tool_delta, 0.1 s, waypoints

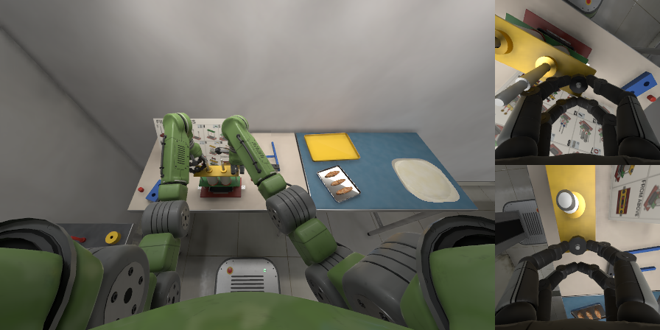R -39 639 413, 0 100 0, 6 0 100, 22, tips 18 -18 146, 18 20 146, -18 5 142, -18 -6 142. L -237 640 426, 0 100 -1, -89 0 -46, 20, tips 20 19 146, 18 -17 146, -18 -6 143, -18 5 143. Base. Camera 1675, 0 83 56, 100 0 0

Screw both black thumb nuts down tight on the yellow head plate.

R500500501500500500486t500517493i499474488m500489494r500512494 L498500501500499501486t498482493i504521491m500514493r500486493 B500500500
